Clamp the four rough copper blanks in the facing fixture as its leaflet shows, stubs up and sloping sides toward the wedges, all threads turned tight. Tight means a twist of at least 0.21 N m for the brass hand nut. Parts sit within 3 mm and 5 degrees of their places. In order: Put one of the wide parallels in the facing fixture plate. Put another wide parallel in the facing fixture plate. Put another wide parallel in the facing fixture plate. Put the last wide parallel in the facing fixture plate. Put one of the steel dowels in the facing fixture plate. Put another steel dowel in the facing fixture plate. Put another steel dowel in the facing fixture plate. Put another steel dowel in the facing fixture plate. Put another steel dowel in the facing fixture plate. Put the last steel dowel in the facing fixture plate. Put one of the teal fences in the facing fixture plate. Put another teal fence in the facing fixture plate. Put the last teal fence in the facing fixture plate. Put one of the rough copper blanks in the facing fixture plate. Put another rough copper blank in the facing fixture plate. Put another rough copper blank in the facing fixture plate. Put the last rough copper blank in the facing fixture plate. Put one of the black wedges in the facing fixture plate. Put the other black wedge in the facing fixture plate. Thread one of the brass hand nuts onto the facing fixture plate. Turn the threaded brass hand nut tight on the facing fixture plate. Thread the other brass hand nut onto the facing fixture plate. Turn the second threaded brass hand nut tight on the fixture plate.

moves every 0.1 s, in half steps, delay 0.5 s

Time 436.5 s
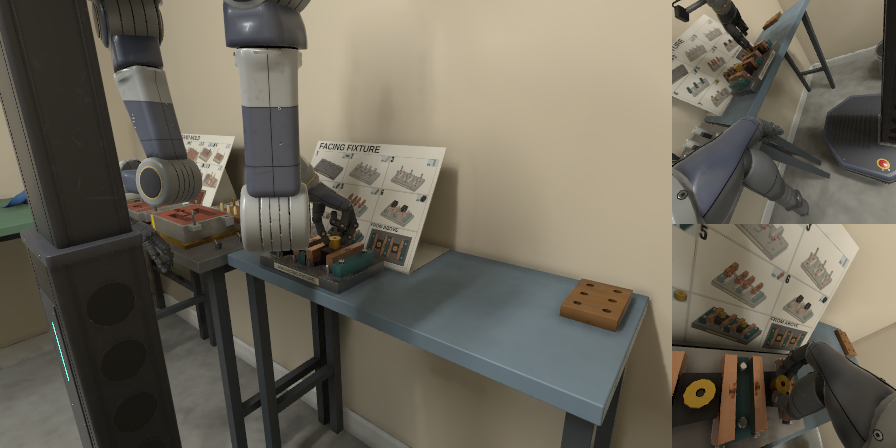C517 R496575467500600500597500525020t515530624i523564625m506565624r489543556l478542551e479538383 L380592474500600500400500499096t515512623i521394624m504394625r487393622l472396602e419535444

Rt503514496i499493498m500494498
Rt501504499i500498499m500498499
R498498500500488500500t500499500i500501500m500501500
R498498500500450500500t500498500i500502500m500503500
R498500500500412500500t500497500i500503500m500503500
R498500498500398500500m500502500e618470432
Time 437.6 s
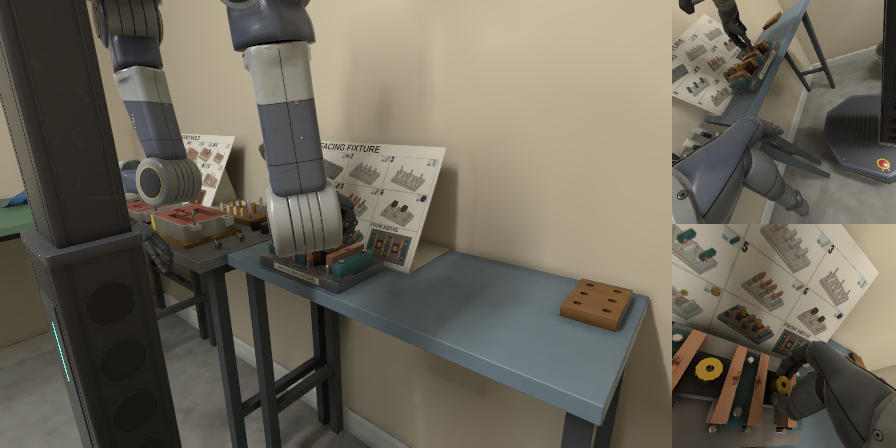C517 R496575468500600499582500557025t515527624i524567625m506568624r489543556l478542551e492536376 L380592474500600500400500499096t515512623i521394624m504394625r487393622l472396602e419535444

R502498500502418502500i500501500r500499505l501499504
R502498500502432500500
R502498498500438500500e570404574
R502498498500440500500r500500501l500500501e541434562
R502498500500442500500r500500501e518468545
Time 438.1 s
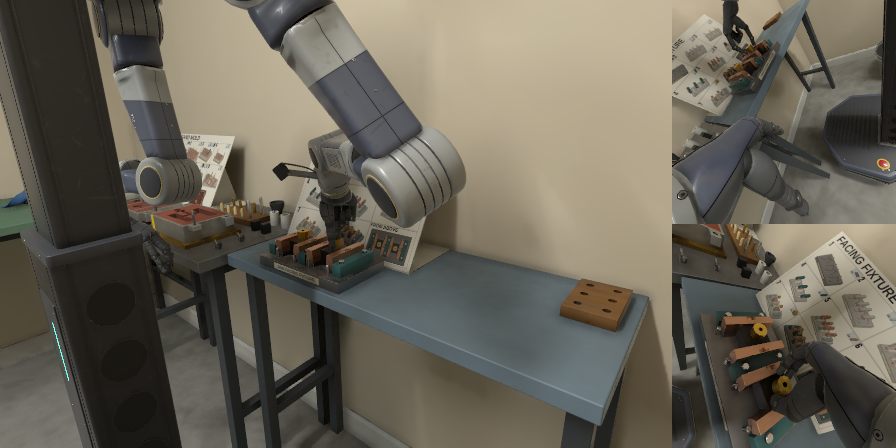C517 R495576467500600499498501600030t515524624i524569625m506569625r490541560l478540555e525520368 L380592474500600500400500499096t515512623i521394624m504394625r487393622l472396602e419535444

R500500500500442502500
R500500498500438502500
R500498498500422500500
R498498498500406500500e488504577
R498500500500398502500
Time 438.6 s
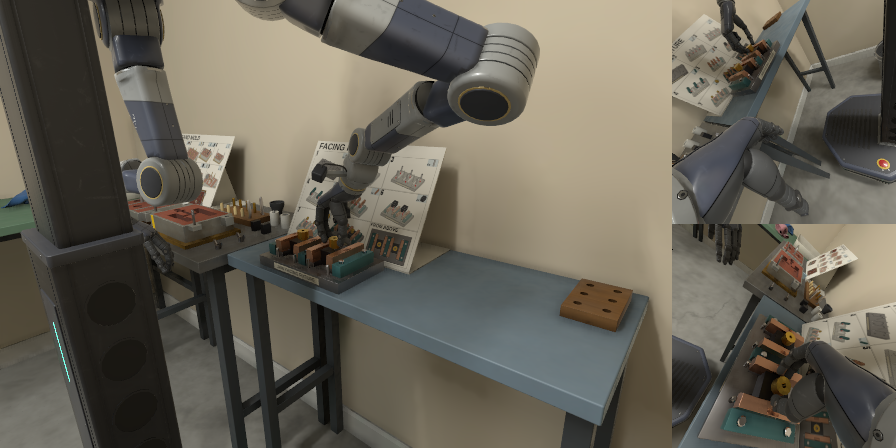C517 R496575466501600500436501577030t515524624i524570625m506570625r490541565l478539559e549495385 L381592474500600500400500499096t515512623i521394624m504394625r487393622l472396602e419535444

R500500500500396500500e474488605
R500500500500394500500
R500498500500394500500e460478604
R500500498500396498500
R500500500500402498500e453478582
